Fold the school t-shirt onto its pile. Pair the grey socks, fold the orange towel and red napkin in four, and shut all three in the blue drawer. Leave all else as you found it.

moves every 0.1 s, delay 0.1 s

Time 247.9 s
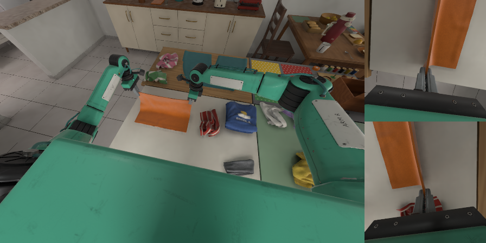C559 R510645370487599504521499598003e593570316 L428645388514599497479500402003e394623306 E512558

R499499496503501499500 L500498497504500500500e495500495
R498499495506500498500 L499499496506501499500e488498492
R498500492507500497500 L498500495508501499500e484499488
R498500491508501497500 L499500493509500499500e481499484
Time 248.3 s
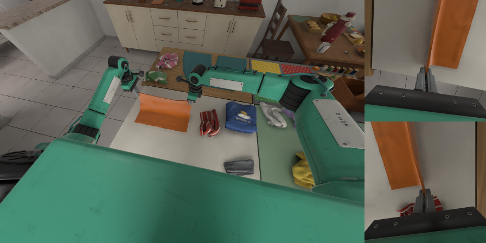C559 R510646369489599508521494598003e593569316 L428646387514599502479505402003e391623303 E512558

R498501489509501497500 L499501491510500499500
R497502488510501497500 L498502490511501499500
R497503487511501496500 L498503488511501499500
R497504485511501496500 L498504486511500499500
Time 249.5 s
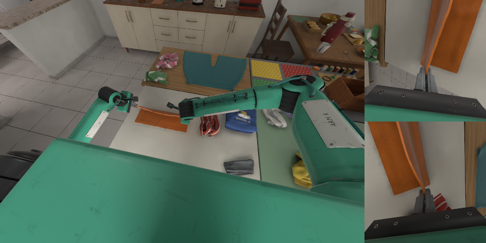C559 R506655351505587550520450585003e588573317 L424655370518586547481550415003e374630261 E512558

R498515487509501497500e486513501 L498514487510499500500
R499515488508501496500e484513501 L498514487509499500500
R498516488508501496500e485515500 L498515488509499499500
R499517490508501497500e485516499 L498516490509499499500
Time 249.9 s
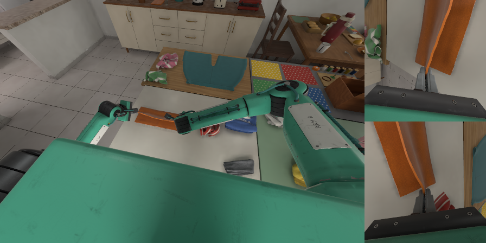C559 R504662346510579560518439577003e582579317 L423662365518579559482561423003e376632247 E512558

R499516491508500498500 L499516491508500499500
R499514492507500498500 L500514492507500499500
R499511493505500499500 L500511494505500499500
R500508496504500499500 L499508496504500499500
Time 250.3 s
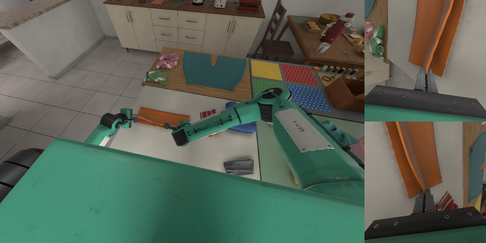C558 R504669343512573568516431571003e578585316 L423669362519572566484569429003e378634239 E512558

R501505497 L500505497
R501502498501500500500
hold
hold
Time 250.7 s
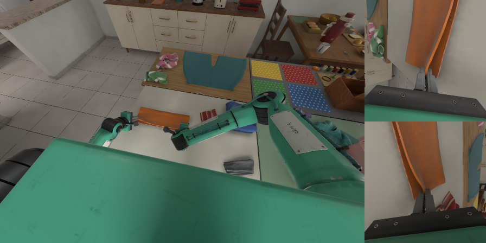C558 R504671342513570570516429568003e577587316 L422672361520570569484571432003e380634236 E512558

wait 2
R500498499500500500513 L500499499501500500513
hold
L501499499
hold
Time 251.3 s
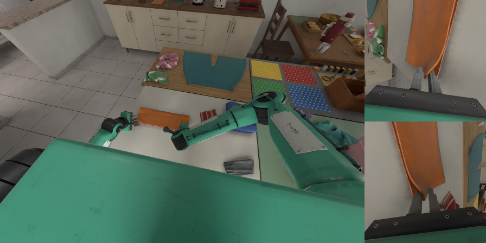C558 R504671342513570570516429568016e577587316 L422672361520570569484572432016e380635235 E512558

hold
hold
R500497495 L500496495
R499494491500500500504 L499493491500500500504
R498490486 L498490487
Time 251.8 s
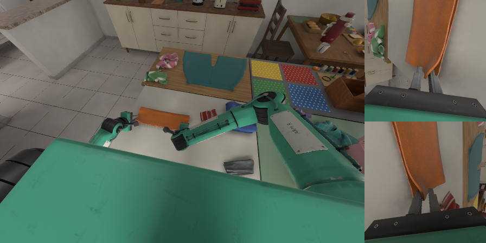C559 R503671341513570570516429568016e577587316 L422671360520569569484572432016e380634235 E512558

R497487483500500501509e497496502 L497486484500500500506
R495481487499502502500 L496480484499500500500e489490491
R493476493497504504505 L496477485499500500504e487488494
R491478498495507506500 L496479489498500500500e488489498
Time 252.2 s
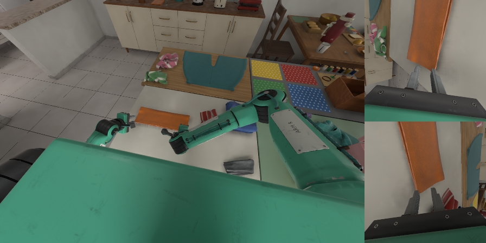C558 R501664336513571569519430569033e577584317 L420664354520570569484571432030e375629229 E512558

R490483501493509508505 L497482493497500499503e489491503
R489487503493510509500 L497486496497500499500e490492506
R488490503493511510503 L497488497497500499500
R488493503493511510500 L498488497497500499500
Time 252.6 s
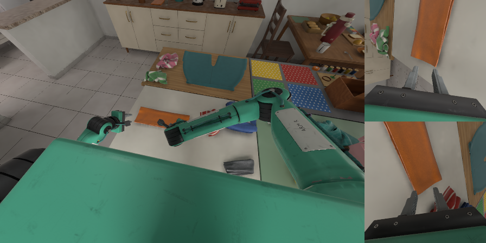C558 R496657336512580559537441572041e577585316 L418657351520573566485569429033e371626230 E512558

R489496503493511509500 L497489497498500499504
R489498504494511508500 L497489498498501499500
R488500504494512509504 L498490497498501499500
R488500505494512509500 L498490497498500499500
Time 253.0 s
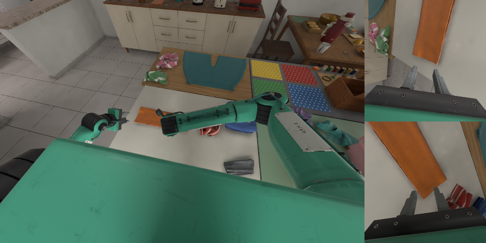C558 R492655338511586550554453570041e576588316 L417653350522575563486566426037e368624231 E512558

R489500505495512508500 L498490497498500499503
R489500505495512507500 L499490497498500499500
R489500506494513507504 L498490498498500499500
R489500507494513507500e490506498 L498490498498500499500e493492505
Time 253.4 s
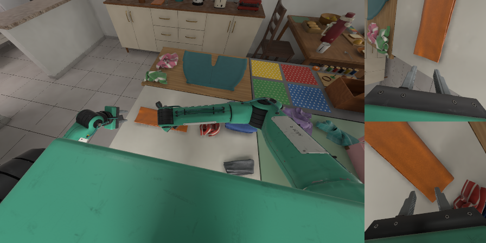C558 R485656341508592538573468560049e573595314 L416648350524576560487564424040e365621233 E512558

R489500507494513507500 L498491498498500499500
R489500506495513506500 L498491497498500499500
R490500507495513506503 L499491497498500498503
R490499507495514506500 L499491498
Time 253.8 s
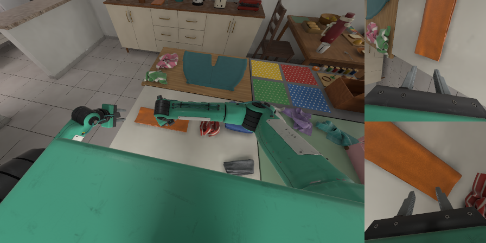C558 R480657344506596528587481546052e568598312 L415645349525578558489562422041e363618234 E512558

R490500507494514505500 L499492498499500499500
R490500509494514504500 L499493498498500499500
R490500509495514504500 L499493498498500499500
R490500509495514504500 L499493498499500499500
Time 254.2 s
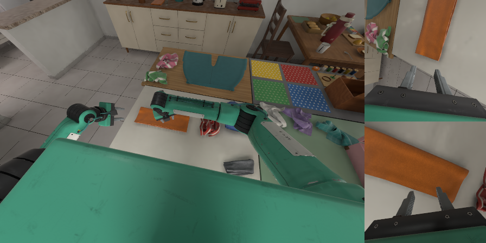C558 R476657348504598519595490529052e563600312 L414642349526578556490560421043e362617235 E512558

R490499509495514504503 L500494498499500498500
R491500510495515503500 L499495498499500498500
R491500510496515503500 L499495498499501499503
R491500510496515503500 L500495499499501499500
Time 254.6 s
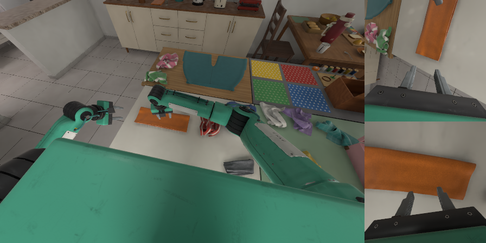C558 R471657353503599510600497508055e556601311 L414640348528579555491559420043e361616235 E512558

R491500510496514502500e481496500 L500496499499500498500
R492500510496512502500e482494501
R494499509497511502500 L501498498499500499500
R496500505498508501500
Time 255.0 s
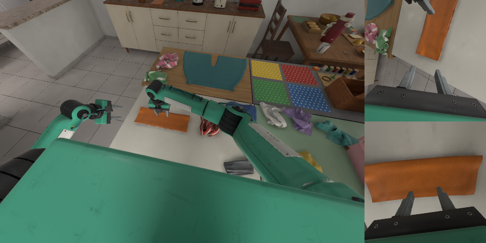C559 R467658358500600502599500485055e547600310 L413639348530579553492558419046e361616235 E512558

R497500503499505500500
R499499501500503500500 L500499499
L500499499
R501499499
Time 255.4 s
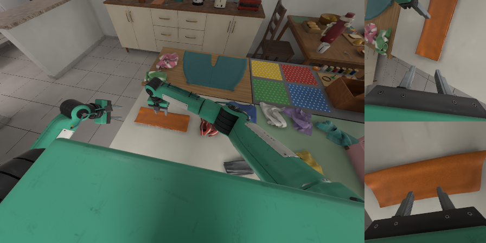C559 R466658360500600500597500477055e545600310 L413639348531579553492557418046e361616236 E512558

hold
hold
R501502499
R501506499500499500503
R501511499
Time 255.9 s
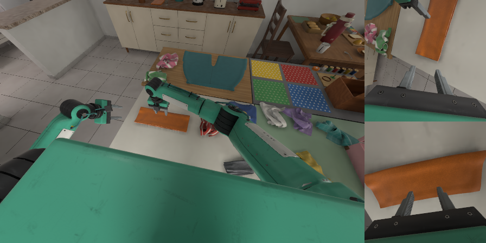C559 R466659360500600500597500478056e545600310 L413639348531579553492557418046e361616236 E512558

R500514500
R500515500
R500515499500499501500
R501515499
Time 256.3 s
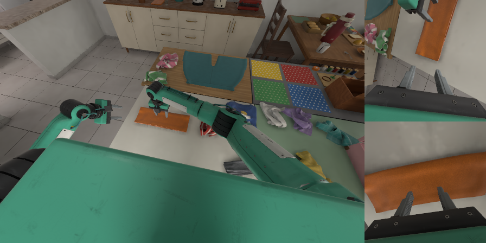C559 R466665360500600500598500478058e543602309 L413639348531579553492557418046e361616236 E512558

R501514500500499500503
R500511499
R500508499
R501504499
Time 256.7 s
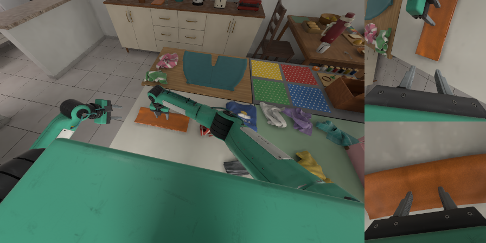C559 R465672360500600500598500480061e541604307 L413639348531579553492557418046e361616236 E512558

hold
hold
hold
R501499499
R501501499
